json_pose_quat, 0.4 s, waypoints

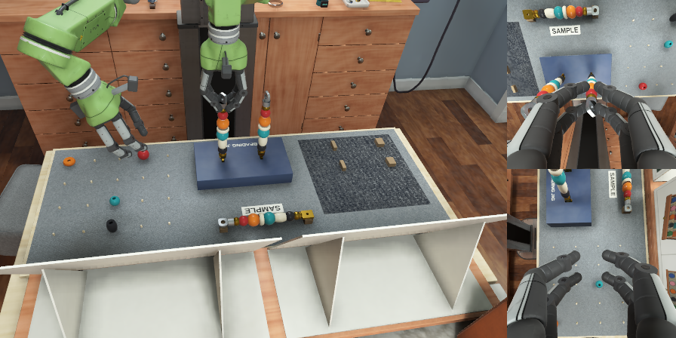R 585 -245 180, 0 43 -90, 100 0 0, 30, tips 18 -23 147, 18 23 147, -18 23 146, -18 -23 147. L 536 -51 237, 0 0 -100, -7 -100 0, 5, tips 18 10 147, 18 -10 147, -18 -12 148, -18 12 148. Base. Camera 1249 -132 757, -69 16 -71, 16 99 6
{"right": {"position": [0.585, -0.245, 0.180], "rotation": [0.153, -0.690, -0.690, -0.156], "gripper": 0.030, "thumb": [0.018, -0.023, 0.147], "index": [0.018, 0.023, 0.147], "middle": [-0.018, 0.023, 0.146], "ring": [-0.018, -0.023, 0.147]}, "left": {"position": [0.536, -0.051, 0.237], "rotation": [0.000, -0.999, 0.035, -0.001], "gripper": 0.005, "thumb": [0.018, 0.010, 0.147], "index": [0.018, -0.010, 0.147], "middle": [-0.018, -0.012, 0.148], "ring": [-0.018, 0.012, 0.148]}, "base": [0.000, 0.000, 0.000]}

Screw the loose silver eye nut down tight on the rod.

{"right": {"middle": [-0.018, 0.023, 0.147], "ring": [-0.018, -0.024, 0.147]}, "left": {"position": [0.534, -0.055, 0.237], "rotation": [0.001, -0.982, 0.191, -0.001], "gripper": 0.000, "thumb": [0.018, 0.004, 0.144], "index": [0.018, -0.001, 0.143], "middle": [-0.018, 0.000, 0.143], "ring": [-0.018, 0.001, 0.143]}}
